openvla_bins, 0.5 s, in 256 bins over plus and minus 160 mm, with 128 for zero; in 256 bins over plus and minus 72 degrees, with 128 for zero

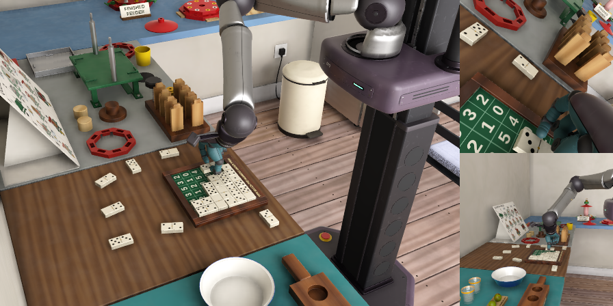R -51 39 1372, -3 81 59, -46 -53 71, 11, tips 18 29 107, 18 64 108, 6 45 63, -10 42 56, -22 42 51. Base. Camera 869, 3 -81 -58

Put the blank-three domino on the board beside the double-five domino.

128 128 128 128 128 129 0 128 128 128 128 128 128 128 128 128 128 128 128 128 128 128 128 128 128
